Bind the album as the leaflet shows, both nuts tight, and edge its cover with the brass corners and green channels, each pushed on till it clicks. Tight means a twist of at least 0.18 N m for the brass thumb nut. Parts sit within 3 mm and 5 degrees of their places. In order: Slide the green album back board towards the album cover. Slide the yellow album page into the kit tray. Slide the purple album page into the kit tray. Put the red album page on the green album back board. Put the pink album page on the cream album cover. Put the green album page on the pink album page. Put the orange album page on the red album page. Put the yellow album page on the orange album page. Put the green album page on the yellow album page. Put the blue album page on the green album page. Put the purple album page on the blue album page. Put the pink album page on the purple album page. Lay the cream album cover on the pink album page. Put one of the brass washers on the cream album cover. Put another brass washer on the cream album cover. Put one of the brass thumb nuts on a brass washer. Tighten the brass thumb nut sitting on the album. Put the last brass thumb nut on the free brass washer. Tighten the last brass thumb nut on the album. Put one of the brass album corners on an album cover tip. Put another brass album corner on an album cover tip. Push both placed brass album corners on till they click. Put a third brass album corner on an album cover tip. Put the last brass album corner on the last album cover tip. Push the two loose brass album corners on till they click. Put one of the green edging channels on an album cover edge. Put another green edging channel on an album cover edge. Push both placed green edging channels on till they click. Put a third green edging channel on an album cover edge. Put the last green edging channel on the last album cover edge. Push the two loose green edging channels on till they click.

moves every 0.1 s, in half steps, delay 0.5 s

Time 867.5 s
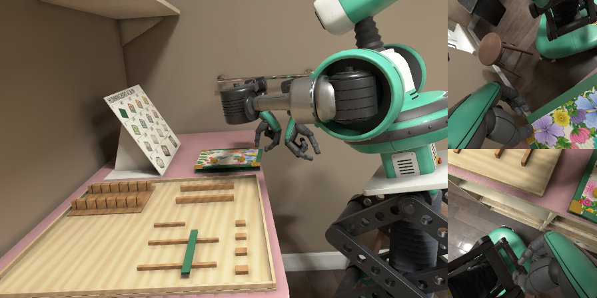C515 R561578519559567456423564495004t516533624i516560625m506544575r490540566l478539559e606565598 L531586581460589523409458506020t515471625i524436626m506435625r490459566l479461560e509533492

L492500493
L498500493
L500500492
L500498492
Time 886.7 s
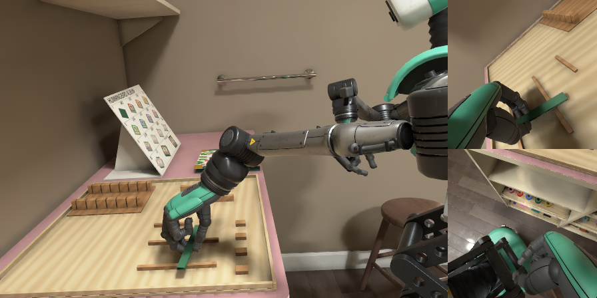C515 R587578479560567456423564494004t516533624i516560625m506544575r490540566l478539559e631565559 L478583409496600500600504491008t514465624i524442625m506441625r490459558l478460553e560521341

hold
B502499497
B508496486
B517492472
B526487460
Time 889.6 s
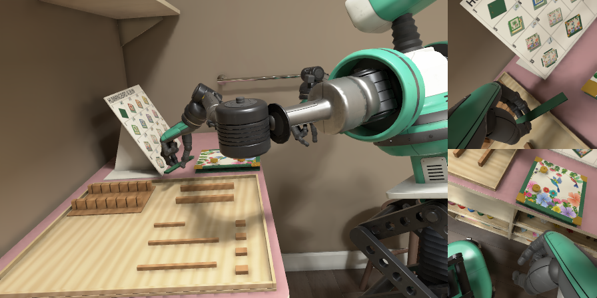C515 R564575551535588467409541511004t516533624i516560625m506544575r490540566l478539559e645557585 L463576511497600501593503464008t514465624i524442625m506441625r490457556l478458551e507532415

R439502588521488521500e481484500 L497506589
R439502588521488521500e480488498 L497508589
R441506588519486521500e474490496 L497510589
R441504588519486521500 L498514587502502501500
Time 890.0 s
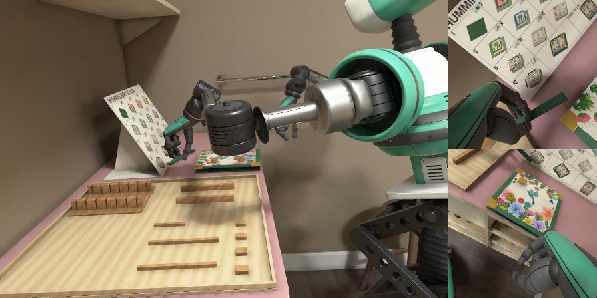C515 R549574573524596485403525506004t516533624i516560625m506544575r490540566l478539559e640553586 L463576533497600500593503463008t514465624i524442625m506441625r490457556l478458551e501537438

R441506588519486521500 L498518581
R439504588521486521500 L498534554
R443504581519488521500 L499544525
R464502549512494514500 L499534504
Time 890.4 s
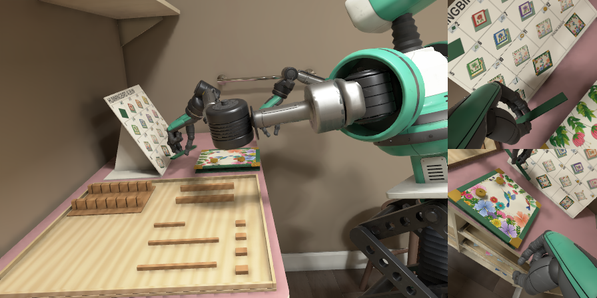C515 R538575590513599498401513500004t516533624i516560625m506544575r490540566l478539559e636550586 L463578550497600500593502463008t514465624i524442625m506441625r490457556l478458551e501538453

R486500517
L501500498
hold
hold
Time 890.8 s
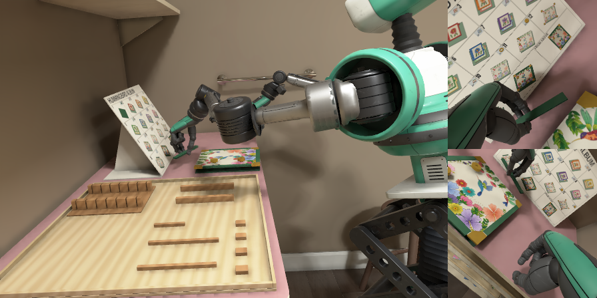C515 R525576610499599512400500490004t516533624i516560625m506544575r490540566l478539559e628548584 L463584565498600500593502462008t514465624i524442625m506441625r490457556l478458551e505539470

L503502497500498500500
L508506496500494500500
L510508495500494500500
L510506495500494500500
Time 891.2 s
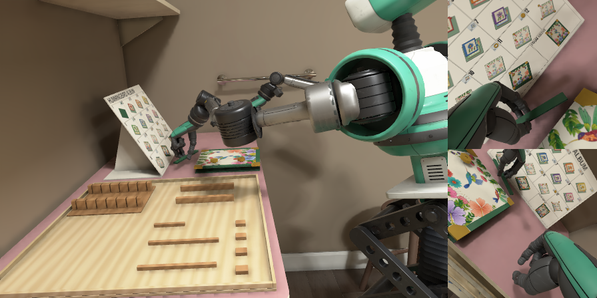C515 R522576614494599516401496489004t516533624i516560625m506544575r490540566l478539559e625547583 L463587565497600501593503462008t514465624i524442625m506441625r490457556l478458551e506541470

hold
hold
L500500500
hold
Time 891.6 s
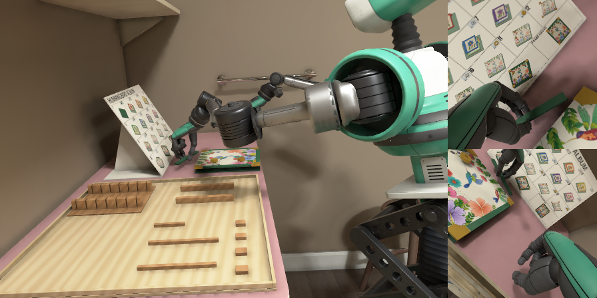C515 R521577614494599516401496489004t516533624i516560625m506544575r490540566l478539559e625547583 L463588564497600501594503465008t514465624i524442625m506441625r490457556l478458551e506541470

hold
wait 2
L500500500
hold
hold
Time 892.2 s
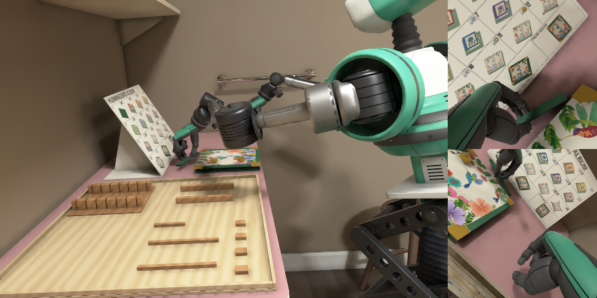C515 R521577614494599516401496489004t516533624i516560625m506544575r490540566l478539559e625547583 L464589564497600501594503467008t514465624i524442625m506441625r490457556l478458551e506542470

hold
L503498499
L504498499
L504500499
L507500498
hold
L504498499
L503498499498500499500
hold
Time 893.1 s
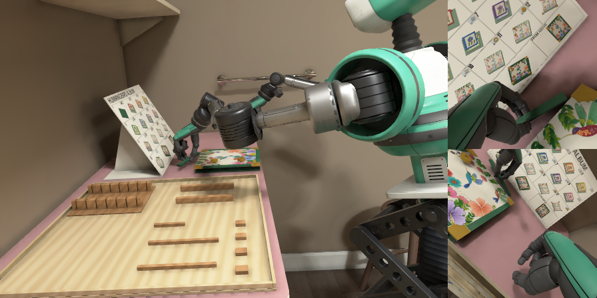C515 R521577614494599516401496489004t516533624i516560625m506544575r490540566l478539559e625547583 L465589564497600501594503467008t514465624i524442625m506441625r490457556l478458551e506542470

hold
hold
L502500501
L504500501
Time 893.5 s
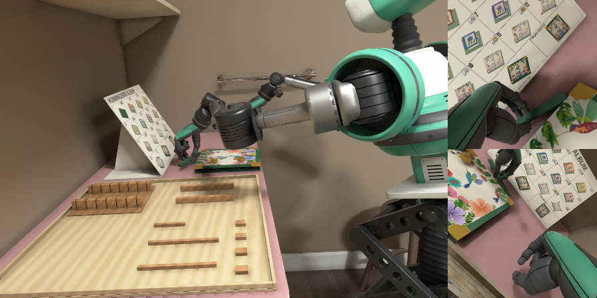C515 R521577614494599516401496489004t516533624i516560625m506544575r490540566l478539559e625547583 L466589564497600500594503467008t514465624i524442625m506441625r490457556l478458551e506542469

L504498501
L504498501
L504498501
L504500499
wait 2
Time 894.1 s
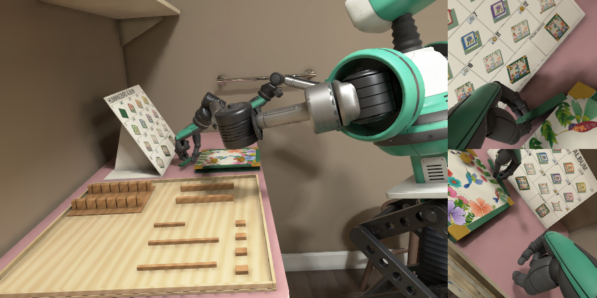C515 R521577614494599516401496489004t516533624i516560625m506544575r490540566l478539559e625547583 L466589564497600500594503467008t514465624i524442625m506441625r490457556l478458551e506542470

L500498500
hold
hold
hold
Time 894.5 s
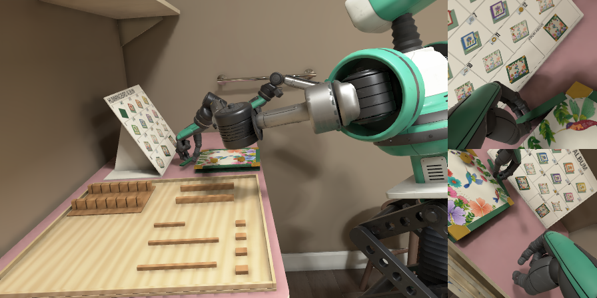C515 R521577614494599516401496489004t516533624i516560625m506544575r490540566l478539559e625547583 L467589564497600500594503467008t514465624i524442625m506441625r490457556l478458551e506542469

Lt502481493i499510497m500509496
Lt502485495i499508498m500507497
Lt501487496i499507498m500506497
Lt501489497i499506498m499505498
Lt501490497
Lt501491497i499505498m499504498
Lt501491498i499504499l501501500
L502500501500502500500t501492498m500504499r500500501l501501501
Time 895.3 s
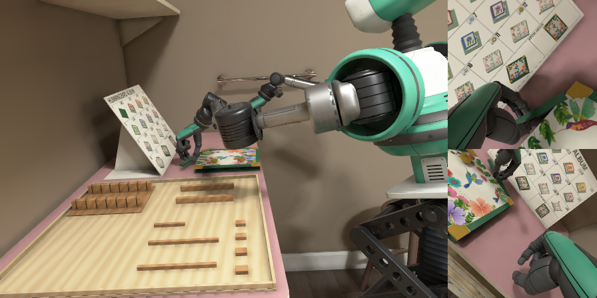C515 R521577614494599516401496489004t516533624i516560625m506544575r490540566l478539559e625547583 L467589564497600500594503467009t514465624i524442626m507441625r490457556l478458551e506542470

L501500503
L499500502500502500500m500503499r500500502
L499498502500504500500l500500501
hold
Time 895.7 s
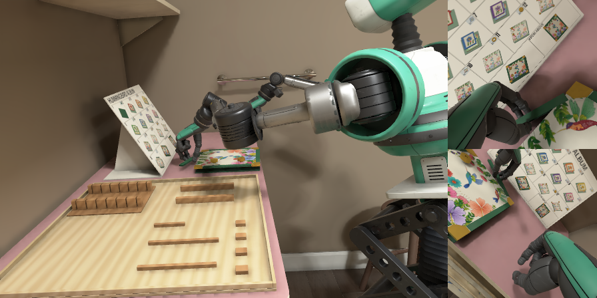C515 R521577614494599516401496489004t516533624i516560625m506544575r490540566l478539559e625547583 L467589564497600500594503467010t514466624i525442626m506441625r490457556l478458551e506542470

L502498501t502492498
hold
Lr500501501l501501501
R501498498498502499500 Lt501494499i499503499m500503499
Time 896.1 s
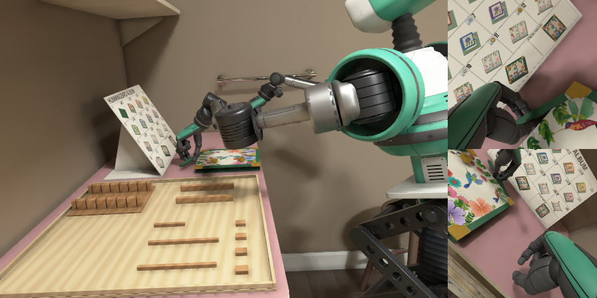C515 R521577614494599516401496489004t516533624i516560625m506544575r490540566l478539559e625547583 L467589564497600500594503465010t514466625i525442626m506440626r490458557l478459552e506542470

R503490484493512496500 L500500500t500498500i500501500m500501500r500499500l500499500
R505482470485522493500 Lt500501500i500499500m500499500r500499499l500499499
R505478464484528491500 L498498499i500499500m500498500
R506478462484532491500 Lt500502500i500498500m500498500
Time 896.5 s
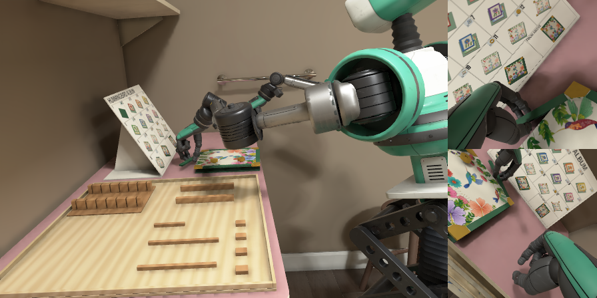C515 R521577614494599516401496489004t516533624i516560625m506544575r490540566l478539559e625547583 L467589564497600500593502464010t515466625i525442626m506440626r490458558l478459553e506542470

R506480462484532491500 Lt500502500i500497500m500497500
R506480462486532491500 Lt500505500i500493500m500495500r500501501l500501501
R506482462488534492500 L501498496499500491500t501503499i500495499m500497499r500502503l500502504
R505484464490534493500e497490501 L500496492495500484500i499497499r500501503l500500503
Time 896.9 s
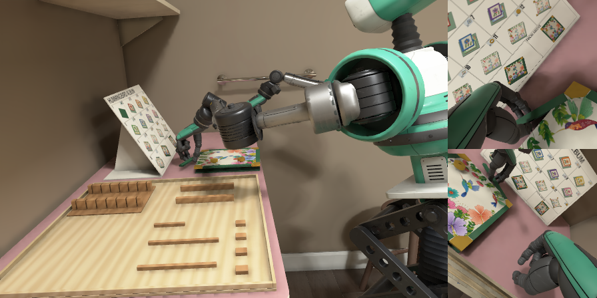C515 R522574609500600507400500503004t516533624i516560625m506544575r490540566l478539559e625546583 L467589564497600500593502464013t514468625i525441626m506439626r490457558l478458552e506542470

R505486464489534494500 L501496490492500479500l500500503
R507488464491534495500 L500496492493500477500r500500502l500500502e503484516
R508490463493536496500 L499496496493500477500r500500502
R508492463495536496500 L498494499490500478500i500501500r500500502l500500502
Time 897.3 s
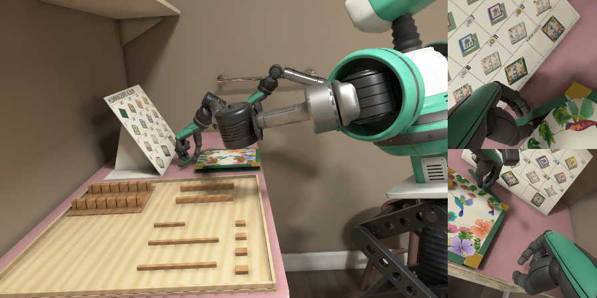C515 R524570600507600496404507527004t516533624i516560625m506544575r490540566l478539559e624545583 L467589564500600500593500464021t514471625i524435626m506435626r490458559l478460554e506542470

R507496464494536498500 L497494501491500476500r500500502
R506500466496536499500 L497496501492498479500r500500502l501500501
R509502465498536499500 L503496503495492484500r500500502
R509504463499536502500 L511498504497486489500t500500501
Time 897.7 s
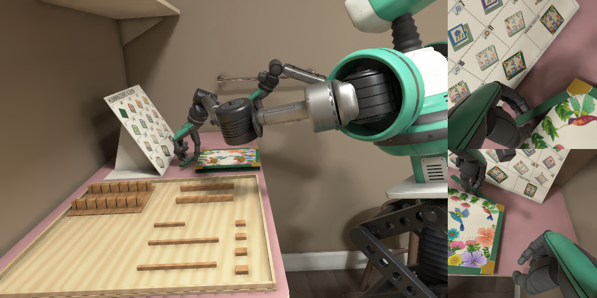C515 R525567592508599487414513550004t516533624i516560625m506544575r490540566l478539559e623544583 L467588562516598494592483465021t515471624i524435625m506435625r490459562l478460557e507540473

R507506464499536504500 L514498502498484493500r500501501l500501501
R507510464501536504500 L514498502497484495500t500499500r500501501
R507514464503534505500 L513496504499484496500
R509516465503534505500 L511498506499484496500
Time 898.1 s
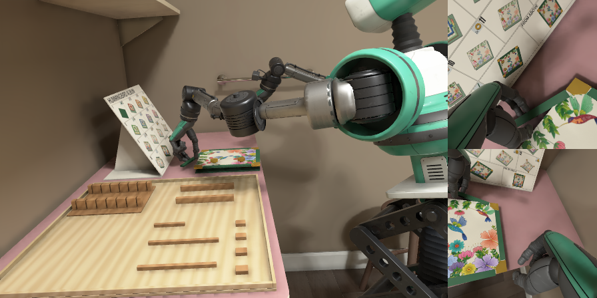C515 R527567584504598483431515571004t516533624i516560625m506544575r490540566l478539559e622546582 L468587562532594488589466469021t515472624i524436625m506435625r490459564l478460558e511537482

R509516465504534508500e492514491 L509498505499488497500l501500500
R509520465503534509500e493516489 L507498504500490500500
R509522465505534512500e492520487 L507498504500492500500
R507522464505534512500 L505500504500494500500
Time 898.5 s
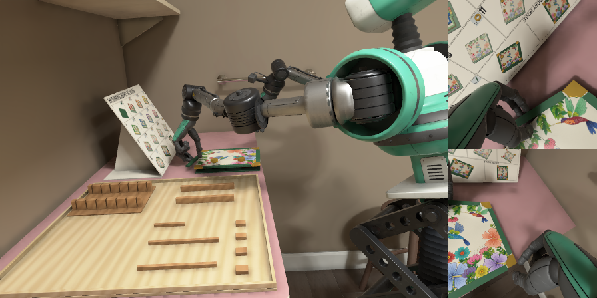C515 R528569577496598483451513586004t516533624i516560625m506544575r490540566l478539559e621549580 L471587563537592491590462480021t515471624i524436625m506435625r490460566l478461559e512536484

R509526465507534513500 L506500506500494500500
R509526465507532513500 L506500506500492500500
R509528465508532515500e490516484 L505498506500492500500
R508528467508530515500e490504491 L505498504500494500500
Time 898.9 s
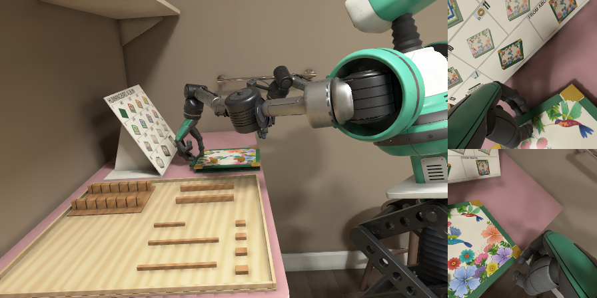C515 R529573571486598487471509595004t516533624i516560625m506544575r490540566l478539559e620552578 L473587564539592494591461487020t515471624i524436625m506435625r490460566l479461559e513536485

R505518478503518509500e493498496 L505498504500496500500
R502506492501506503500e496500499
hold
R500498500
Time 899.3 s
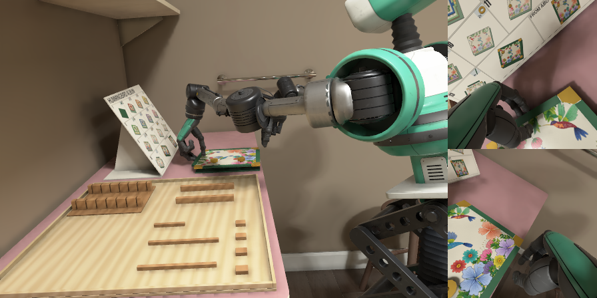C515 R530579563473596498498502600004t516533624i516560625m506544575r490540566l478539559e618558574 L474587566539592496592461492020t515471624i524436625m506435625r490460566l479461559e514536487

hold
hold
hold
hold
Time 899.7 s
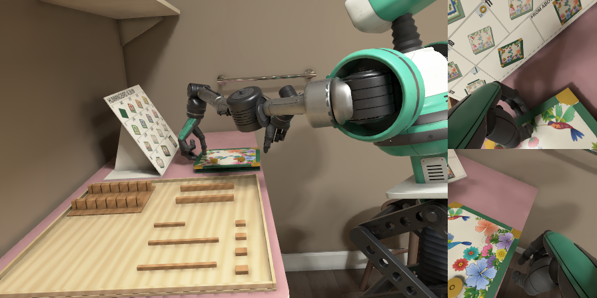C515 R531582560469595503507499600004t516533624i516560625m506544575r490540566l478539559e617558573 L475587566539592497592461494020t515471624i524436625m506435625r490460566l479461559e514536488

R501498498
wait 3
R500518500e503496503 L499498496
R499534497500502500500e505492506 L498498493501500498500
R492532498e499494502 L498498493
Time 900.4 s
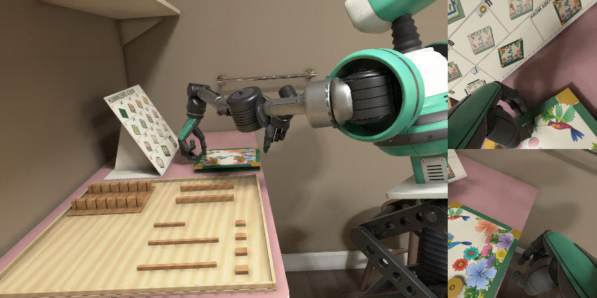C515 R531581560469595502506500600004t516533624i516560625m506544575r490540566l478539559e617558573 L475587566539592497592461494020t515471624i524436625m506435625r490460566l479461559e514536487

R487518500 L500498494499500497500
R492508500
R498502499
hold
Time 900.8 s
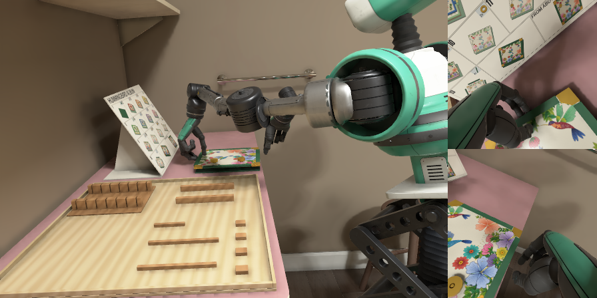C515 R531585560469595503507499600004t516533624i516560625m506544575r490540566l478539559e617557574 L474587566540592497592460494020t515471624i524436625m506435625r490460566l479461559e514536487

hold
R498500499 L504500499
R494500500 L506500500
R492498500 L506500500
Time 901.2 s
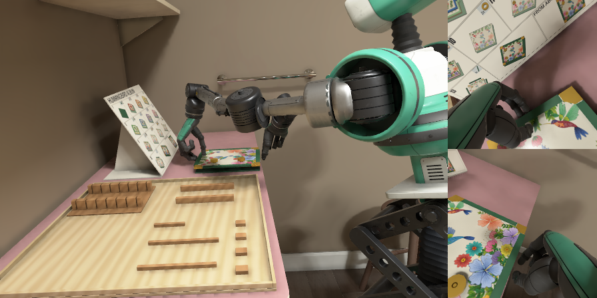C515 R529588560469595503507499600004t516533624i516560625m506544575r490540566l478539559e616557573 L474586565541591497591459494020t515471624i524436625m506435625r490460566l479461559e514536487

R494498500 L507498498
R494498500 L509498499
R494500500 L509500499i500501500m500501500
L508500500
Lm500503500
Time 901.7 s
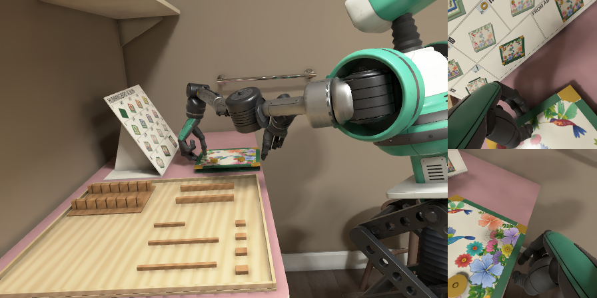C515 R528588560469595503507500600004t516533624i516560625m506544575r490540566l478539559e616557573 L475587565541591497591459494020t515471624i524436625m506435625r490460566l479461559e513536486

Li500504499m500504500
Rt501500501
Li499505499m500505499
R496498501t502500501 L508502500i499505499m500506499
